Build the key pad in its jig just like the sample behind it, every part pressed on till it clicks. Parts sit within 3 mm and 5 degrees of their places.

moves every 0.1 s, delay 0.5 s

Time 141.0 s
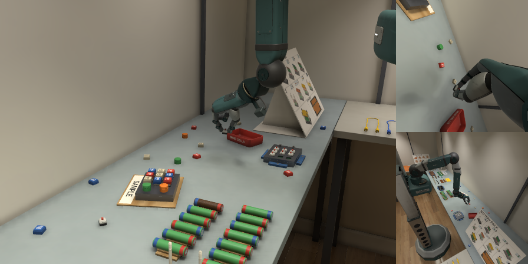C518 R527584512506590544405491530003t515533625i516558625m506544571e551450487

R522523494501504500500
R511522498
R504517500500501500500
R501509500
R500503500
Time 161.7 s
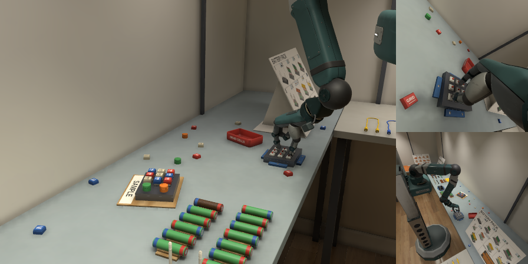C518 R563594502503597524435483574013t516527625i515566626m507543574e565466501

R504481506499504501500
R511479517498509502500
R519482528497514503500
R525489537497517505500
R527495541497519505500
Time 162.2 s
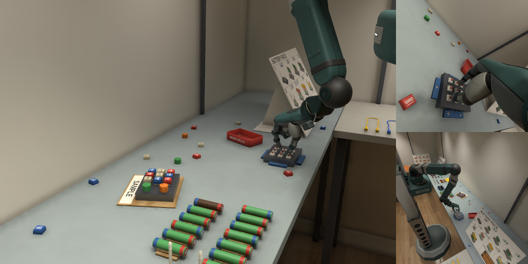C518 R563592502502597524435483574015t515525625i515568626m507543574e565463501

R529498542496519506500
R530499542496520507500
R531499542496520507500
R531500542496519507500
R531499543497518508500
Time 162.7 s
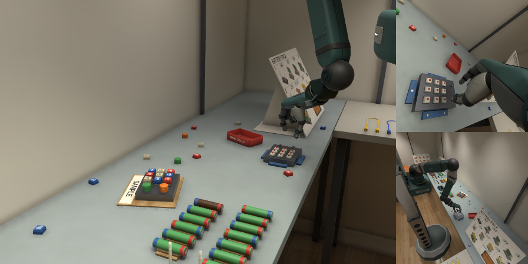C518 R571584515501598519455483588019t515523625i515570626m507543574e580452506

R531499543498518508500
R532500542497518508500
R532500543497518508500
R533500544498517508500
R533502544499516508500
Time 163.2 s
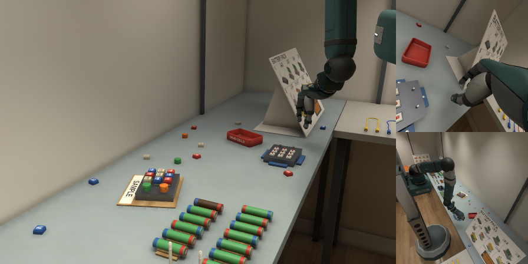C518 R586584538493599512491487599019t515523625i515570626m507543574e597448509

R533505543499515507500
R533509542499514507500
R529516538499512506500
R524523531499510505500
R516528519500507503500
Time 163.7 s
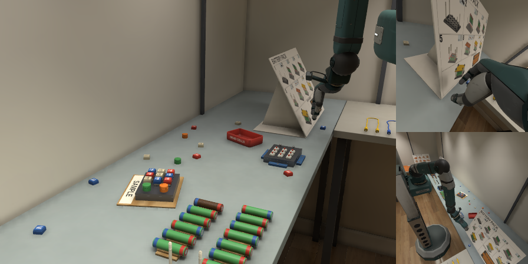C518 R604584563480597512528494596019t515523625i515570626m507543574e609450510

R509529509501504502500
R504524503
R501517500
R500509499
hold
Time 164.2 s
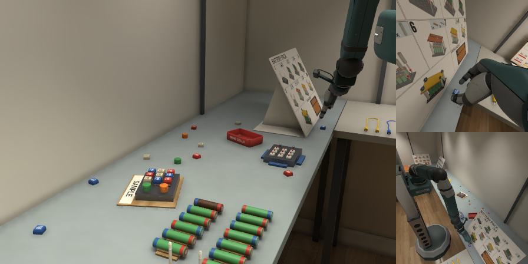C518 R617594582473595515548500588019t515523625i515570626m507543574e617464512

hold
Rt500503500i500499500
Rt500502500i500498500
Rt500507500i500494500
Ri500489500
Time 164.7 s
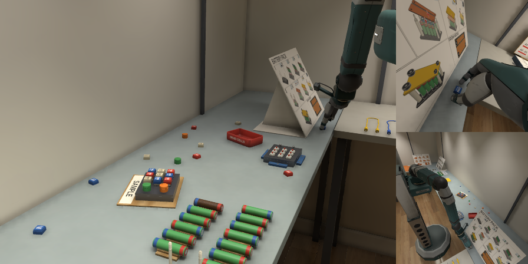C518 R618602582472595516549500587019t515523625i515570626m507543574e617472513

Rt500506500i500494500
Rt500505500i500494500
Rt500501499i500498499
Rt500502499i501496499m500500498
R500501500m500500497
R500502500t500504499
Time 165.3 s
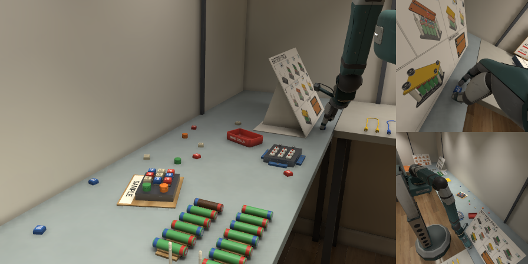C518 R618602582472595516549500587008t515530625i515562626m507543574e617472513

Rm500500498
R500493499
R499483497i500497499
R493479485500499500500
R484481470500498500500
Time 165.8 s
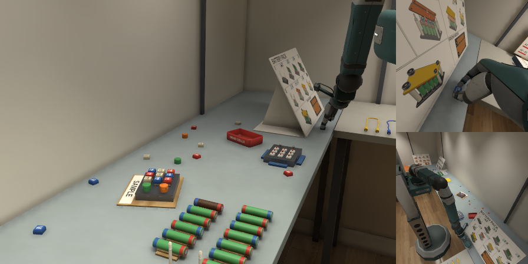C518 R618602582472595516549500587005t515531624i516559625m507544572e617473513

R477488457500496500500
R473495450499495500500
R469499448499494500500
R466500450500493500500
R461500458500491500500
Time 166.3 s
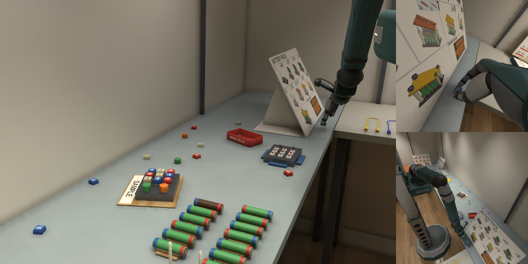C518 R616596578472595516548500588005t515532624i516559625m507544571e616463512

R457500468499490500500
R456503481499490501500
R459507492500491501500
R469513498500493500500
R481518499500495500500
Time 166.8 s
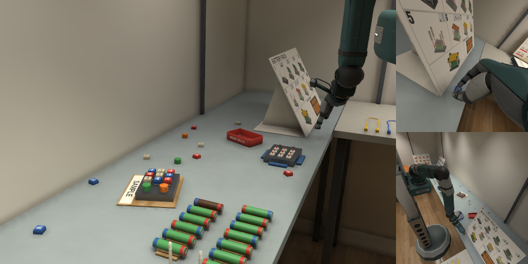C518 R598593550471595512536499593005t515532624i516559625m507544571e606456512

R490518499
R496514499
R499507500
hold
hold
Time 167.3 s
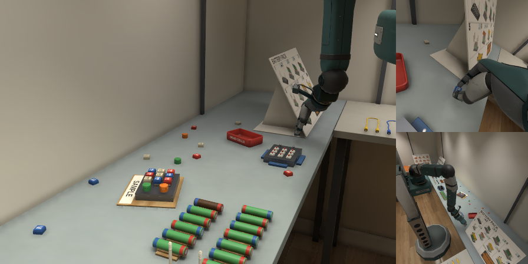C518 R581598545469595507523500597005t515532624i516559625m507544571e594461511

R499500501499494495500t501504499m500500499
R498500501498488490500i500496499
R498500501498486489500m500500498
R498500501499485489500
R498500500500485489500
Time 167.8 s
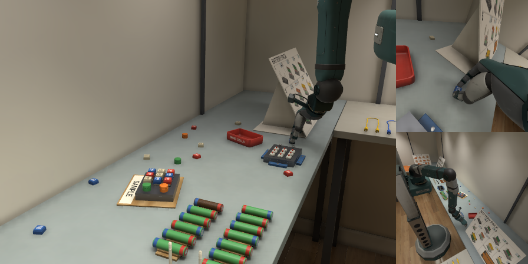C518 R580602544469595507522500598005t515532624i516559625m507544571e593465512

R498500500501485489500
R498501500501484489500
R497501500502484489500
R497500499502485490500
R498500499503485490500
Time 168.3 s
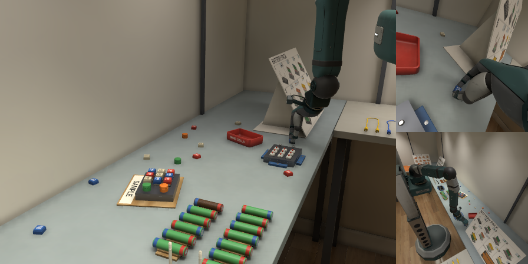C518 R579602545486599500500500600005t516532624i516559625m507544569e591462511

R498501499504485490500
R498501499504485490500
R498501499504485490500
R498501498505485490500
R498501498506485490500
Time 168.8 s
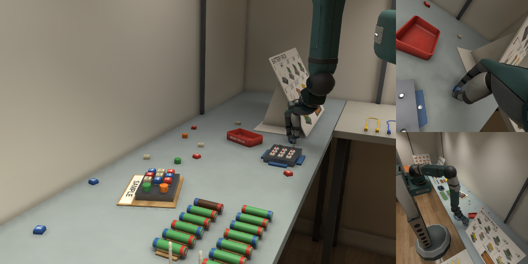C518 R579602545505600502471500596005t516532624i516559625m507544569e589461510

R499502498507486490500
R499502498508486491500
R499502497509486491500
R499502497509487491500
R499502497510487491500
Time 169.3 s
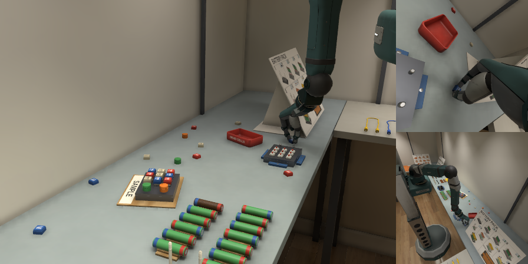C518 R579602544522597514445500584005t516532624i516559625m507544569e587462510

R499502497511488491500
R500502497512488491500
R500503497513489491500
R500503498512491492500t500503499
R500502499508495495500t500501500i500499500
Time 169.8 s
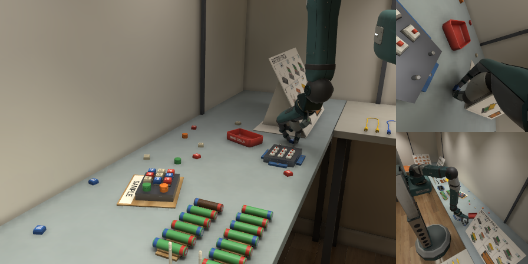C518 R579602544532588536426500567005t516532624i516559625m507544569e585467510

Rt500499500i500501500
Rt501497500i500503500
R500501500500500500500t501495500i500505500
Rt500489500i499513500m500500502
Ri500510500
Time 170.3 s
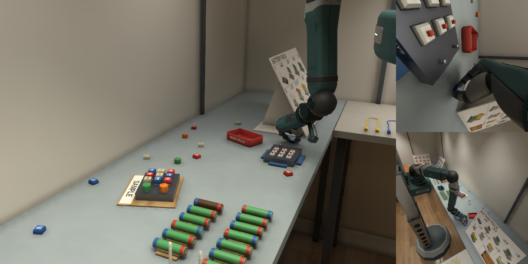C518 R579602544536571560414500550005t515531624i516559626m507544569e583474510

Rt500492500i500506500
Rt500498500m499500502
Rm499500503
R499499500499501501500t500502500
R500498502491507507500t500502500m500500502
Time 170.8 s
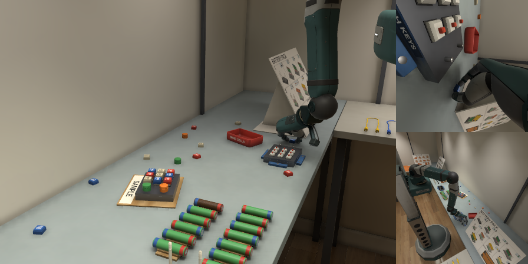C518 R579603544536571561414500550018t515524624i515569626m507544570e583475510

R500496504483514512500
R501496504480519515500
R502497504481521516500
R502498504484523516500
R502498504486524516500
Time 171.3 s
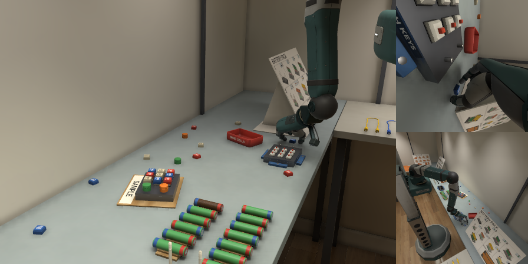C518 R579603544535573559414500552022t515520624i516572626m506544573e584473510

R502498503489525517500
R502499502491525517500
R503500502493525517500
R503500502494526517500
R504500501496526518500
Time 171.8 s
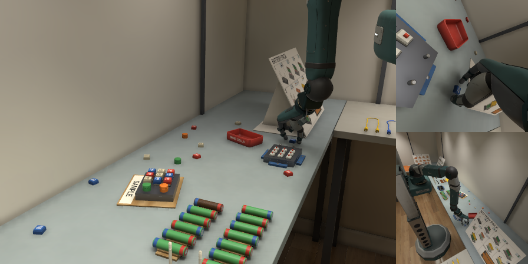C518 R579602544525595519440499580021t515521624i516572626m506543574e587462510

R504500500498526518500
R504500499500525519500
R504501498502525520500
R504502498504524520500
R504502498506523521500
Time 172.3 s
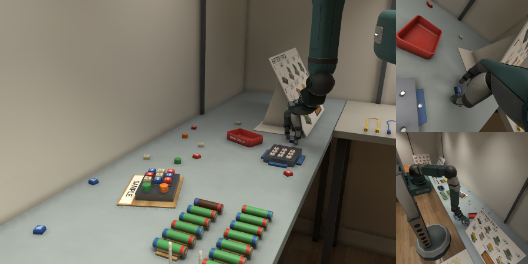C518 R579602545497600499484500599021t515521624i516572626m506543574e591462511

R503502497508521522500
R503502496509519521500
R502502497507511514500
hold
hold
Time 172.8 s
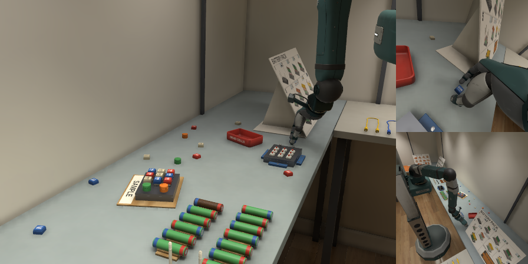C518 R580602545463592512530500595021t515521624i516572626m506543574e593468512

R500500500500500500500
R501500500500501501500t500504500i500496500
R503500500503504505500i500495499m500500499
R505501500506507509500i500497500m500500501
R504501500504505507500t500502499i500496499m500500499
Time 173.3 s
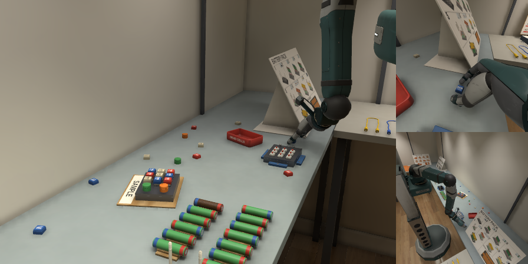C518 R580602544446578531550500586021t515521624i516572626m506543574e594476512

Rt500499500i500501500m500500501
Rt500503500i500497500m500500499
Rm500500501
Ri500497500
Rt500503499i500497499m500500499
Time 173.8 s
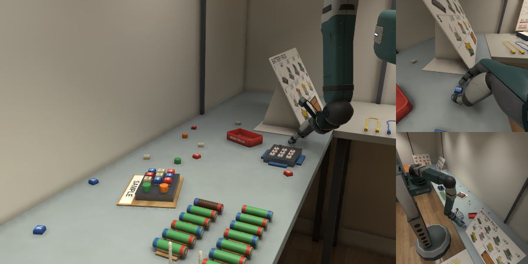C518 R581602544442571539556500583014t515526624i516567625m506543574e595480512

Rt500503500i500496500m500501500
hold
Ri500497501m500500501
Rt499503500i500496500
hold
Rt500503501
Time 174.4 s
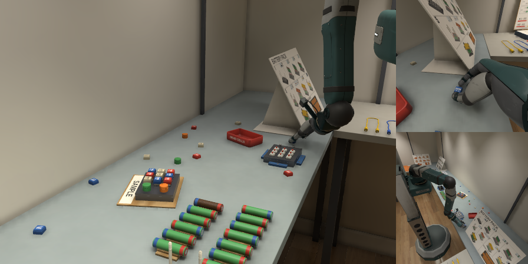C518 R581602544442571539556500583009t516529624i516564625m506543573e595480512

Rt500501500i500496499m500500499
R500500500500499499500t500502499m500500497
R499500501497496494500t500504499i501494499
R499500501493493489500t500505499m500500497
R499500502492491487500m500500497
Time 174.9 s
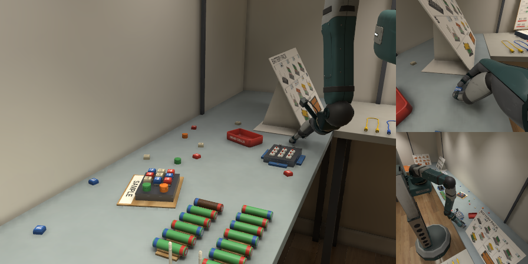C518 R581602544442571539556500583005t515532624i516560626m506543574e595480512

R498500502493489487500t500504499m500500497
R498499502493488487500
R498499502494488487500
R498500501495487487500
R498500501496486487500
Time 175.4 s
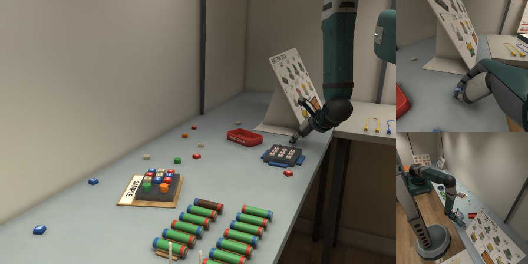C518 R581602545448579531550500586004t516532625i516558626m506544571e595474512

R498500501496486488500
R497500502497486488500
R497500502498486489500
R497500501499486489500
R498501501500485489500
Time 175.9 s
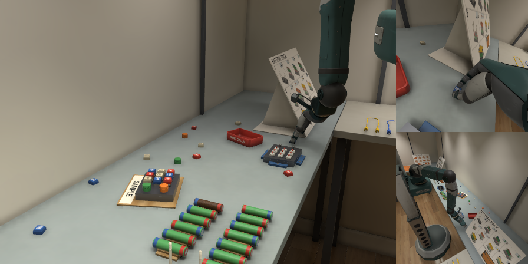C518 R581602545464593511530500596004t516531625i516558626m506544568e594466512

R498501500500485489500
R498501500501485489500
R498501500501485489500
R498501500502485490500
R497501500503485490500
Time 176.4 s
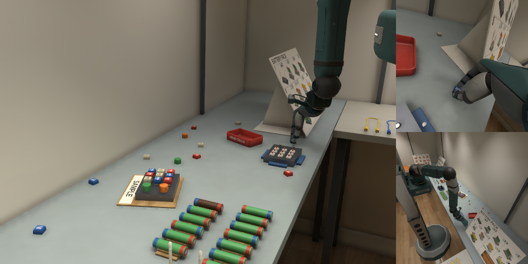C518 R580602545483599501503500600005t516531625i516558626m506544568e592463511

R497501499503485490500
R498501499503485490500
R498501499504485490500
R498501499505485490500
R498502498506485491500
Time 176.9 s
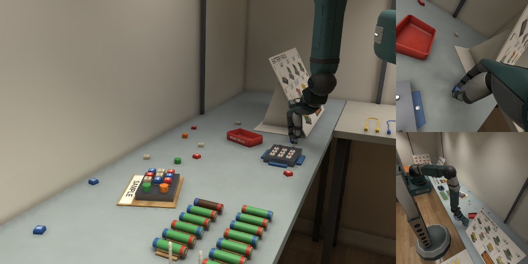C518 R580602545505600502472500596005t516531625i516558626m506544568e590461511

R498502498507486491500
R499502498508486491500
R499502498508486490500
R499502497508486490500
R499502498509488491500t500504499i500497499
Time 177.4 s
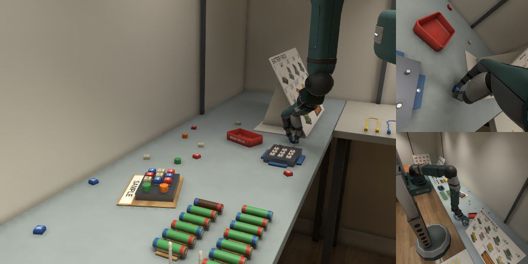C518 R580602545520597512449500586005t515531625i516558626m506544568e588462510

R499502499506493495500t500501500i500499500
Rt500499500i500501500
Rt501497500i500503500
Rt501495500i500505500
Rt500493500i499510500m500500502
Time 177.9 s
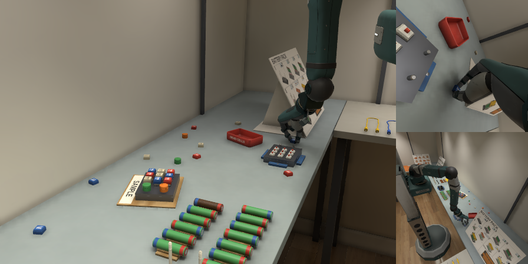C518 R580602545532588534427500568005t515531625i516558626m506544568e586466510

R500500500t500495499i499510499
Rt500498500i499508499m500500502
Rt500502500i500502500m500500502
R500499500t500503500i500498500m500500502
Rm500500502
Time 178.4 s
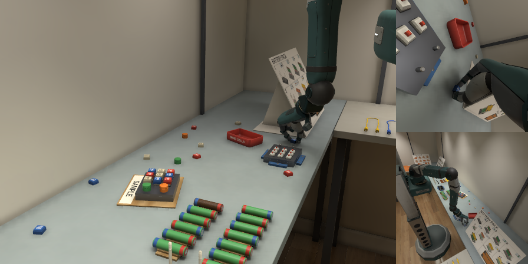C518 R580602544533587536426500567012t515526625i516563626m506544569e586466510

Rm500500502
Rm500500502
Ri500499500
hold
hold
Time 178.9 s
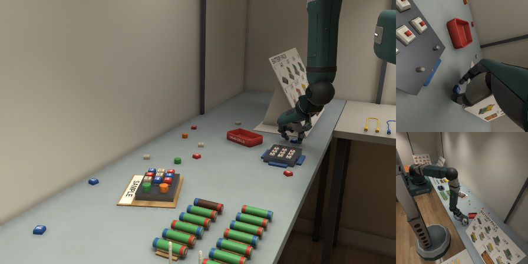C518 R580602545533587536426500567015t515526624i515569625m506543572e586466510

R501500499501499499500
R502500499502498498500t500504500i500495500
R502500499i501491500
Rt500504500i500496500
Rt500504500i500496500
Rt500504500i500497500
Rt500504500i500497500
Rt500502499i500498499
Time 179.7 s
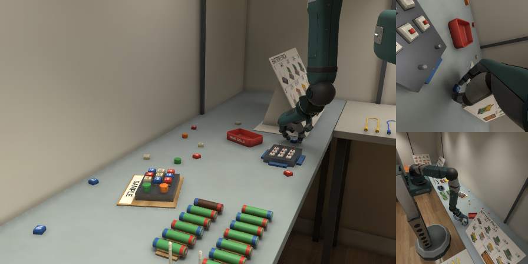C518 R580602544533586539425500566009t515529624i516563625m507543574e586467510

Rm500500498
Rm500500497
R500501500i500498500
hold
R500492500
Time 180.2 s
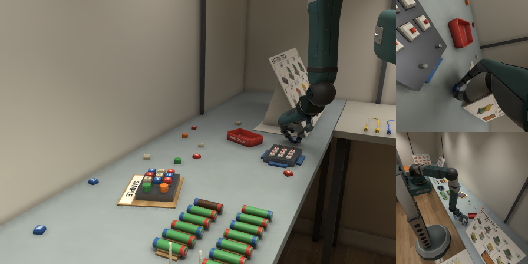C518 R580602544534586539425500566005t515532625i515560626m506543574e586467510

R499480498
R495471488500498500500
R489468476500496500500
R483477463499493500500
R479488453499492501500
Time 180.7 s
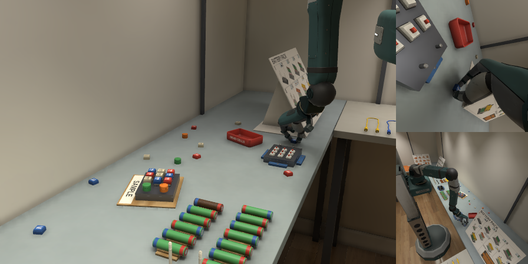C518 R580600544533586539425500566005t515532624i515560626m507543571e586466510

R479496453499491501500
R480501458499491501500
R483505466499492500500
R487508473500493500500
R492511483
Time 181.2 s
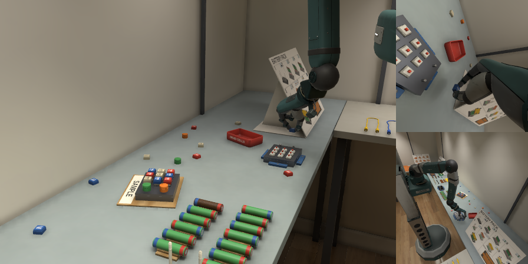C518 R573588529529586541419500558005t515532624i515560626m507543571e579454506

R496512492
R498508497499500500500
hold
R499500500500500500500
hold
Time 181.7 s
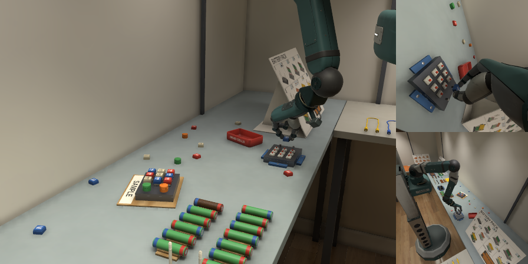C518 R566591513523587544412500547005t515532624i515560626m507543571e568459502

R500500500501499500500
R500501499506496500500
R499501497511494500500
R499503498508495500500
R500504499
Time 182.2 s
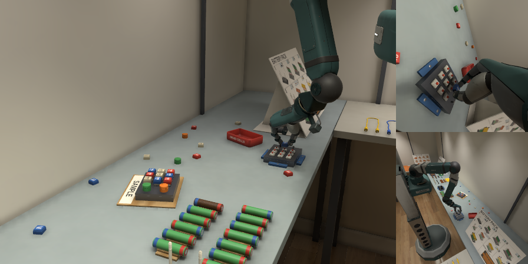C518 R565593512523587543412500547005t515532624i515560626m507543571e567461502

R500505500
R500504500500500500500
R500503500
Rm500500499
Rt500501500i500499500
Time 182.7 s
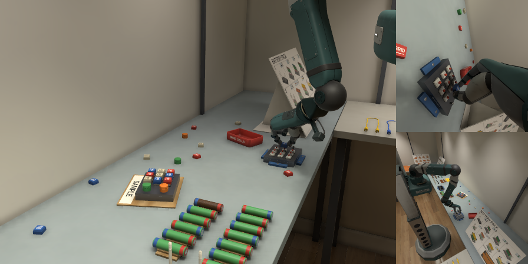C518 R565594512520582554409496541005t515532624i516560626m507543571e566467502

Rt500499500i500501500m500500501
Rt500497500i500504500m500500501
Rt500496500i499505500
Ri499505500
Rt500499500m500500501
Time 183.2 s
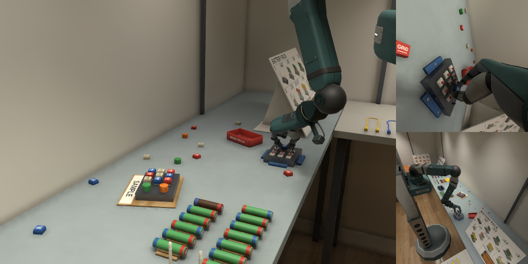C518 R565595512520582554409496541005t515531624i515560626m507544570e566469502

Rm500500502
hold
hold
R500498500t500499501m500500501
R500493500499502502500
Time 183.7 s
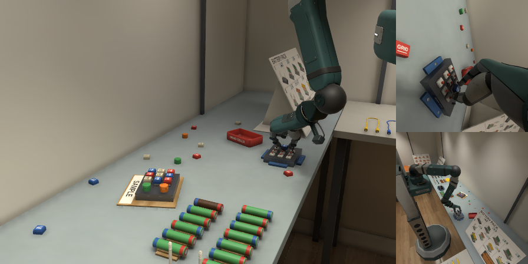C518 R565595512520582554409496541012t515528624i515566626m507544573e566469502

R500489501497505504500
R499490505493511509500
R498494508490516514500
R498497508489518516500
R498498508489519515500
R498499508490518514500
R498500507491515513500
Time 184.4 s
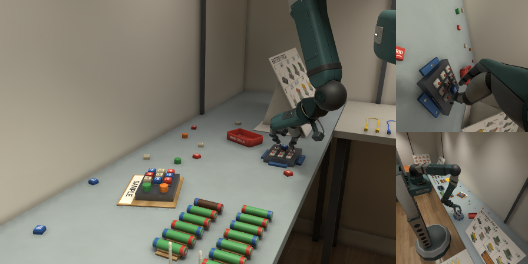C518 R564592512519586548413492549013t515527625i515566626m507543574e567464502

R499501505495509508500
R500501502498503502500
hold
R500500500500500500500
hold
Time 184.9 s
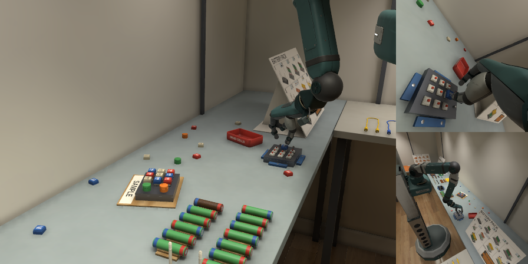C518 R563592515507596527435483574013t515527625i515566626m507543574e570460503

R500503500
R500506499
R500507499
R500510500t501499500
R500512501
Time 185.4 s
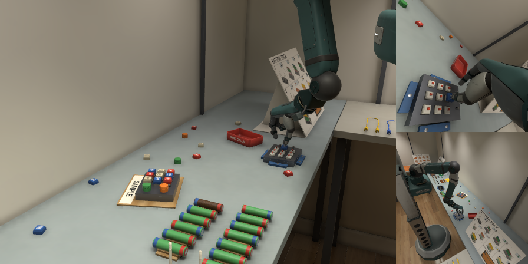C518 R563592516504597524440483578013t515527625i515566626m507543574e571460503

R499514502t502497500
Rt503495501
R498511504t503493502
R497503504t504492503
R497495503t504492503
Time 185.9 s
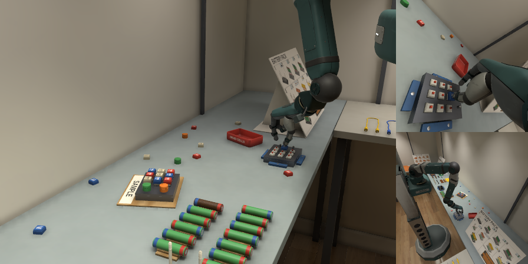C518 R563593515504597524440484579009t513531623i515566626m507543574e570461504

R498495501t503493503
Rt501497501
Rt499502500
Rt498504499
hold
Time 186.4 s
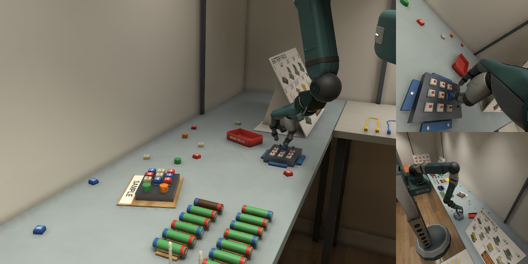C518 R563593516504597523440484579013t516526624i515566626m507543574e571460504

hold
R495491499500499501500t500497500i501504500
R487484499499498501500i500504500
R472485498496496502500
R458490496495494503500
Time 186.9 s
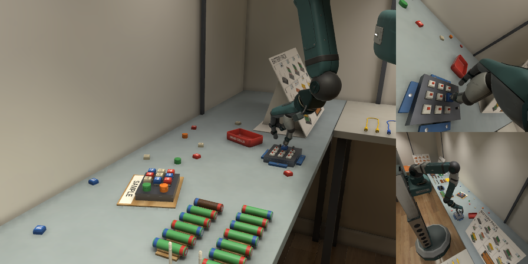C518 R563592516504597524440483578013t515527625i515566626m507543574e570460503

R447495495493494503500
R441498495491495503500
R438499495490496503500
R437500494490497503500
R438502493491498503500
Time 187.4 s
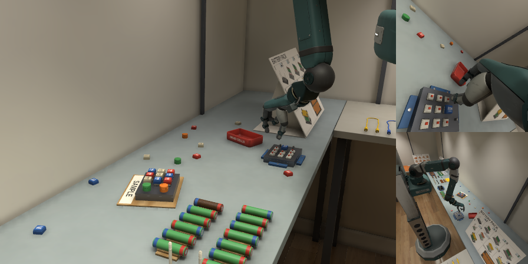C518 R549586515499598519436485575018t515524625i515570626m507544574e564452498

R441506493492499502500
R448513494493499501500
R457519495494499501500
R473525496496500501500
R487527498
